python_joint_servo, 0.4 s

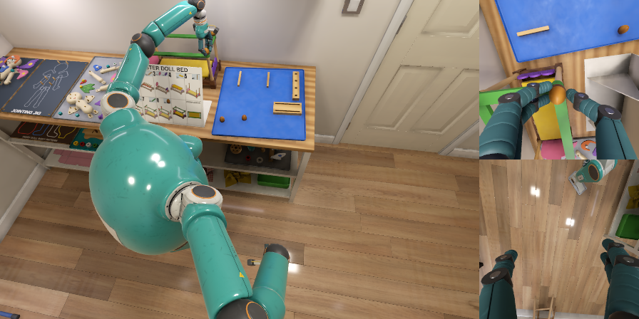R joints 65 134 -113 144 69 -36 -22, 112 -456 64, 1 1 -100, 64 77 1, 126, tips 0 -75 146, 12 74 147, -12 74 147. L joints 86 67 -55 53 -95 101 -148, 570 465 246, 1 0 -100, -88 -47 -1, 21, tips 0 19 145, 12 -18 146, -12 -20 146. Torso joints 472. Base. Camera -9 -498 1024, 30 41 -86, 74 -67 -5
right.servo_j([1.130, 2.342, -1.967, 2.510, 1.211, -0.632, -0.387])
right.gripper.move(0.126)
right.move_thumb(0.000, -0.075, 0.146)
right.move_index(0.012, 0.074, 0.147)
right.move_middle(-0.012, 0.074, 0.147)
left.servo_j([1.495, 1.169, -0.959, 0.920, -1.661, 1.764, -2.578])
left.gripper.move(0.021)
left.move_thumb(0.000, 0.019, 0.145)
left.move_index(0.012, -0.018, 0.146)
left.move_middle(-0.012, -0.020, 0.146)
torso.move(0.472)
base.move(0.000, 0.000, 0.000)

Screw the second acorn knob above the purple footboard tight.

right.servo_j([1.130, 2.341, -1.967, 2.510, 1.211, -0.632, -0.387])
left.servo_j([1.480, 1.150, -0.909, 0.905, -1.700, 1.783, -1.630])
left.gripper.move(0.029)
left.move_thumb(0.000, 0.023, 0.145)
left.move_index(0.012, -0.021, 0.146)
left.move_middle(-0.012, -0.023, 0.146)
